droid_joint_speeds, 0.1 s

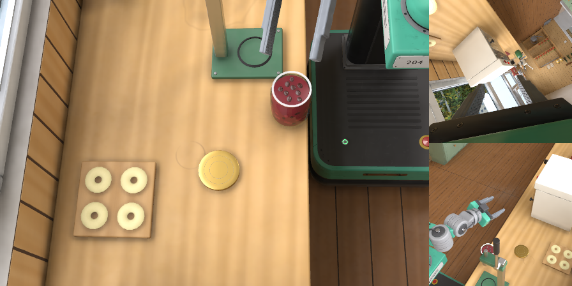R joints 91 -46 73 58 -80 22 -156, 372 -344 427, 91 -19 -36, 31 90 30, 70. Torso joints 469. Camera 795 -377 1197, -33 -9 -94, -4 100 -9

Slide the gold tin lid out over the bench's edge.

[-0.38, 0.40, -0.13, -0.20, 0.76, 0.30, 0.41, 0.73, 0.000]
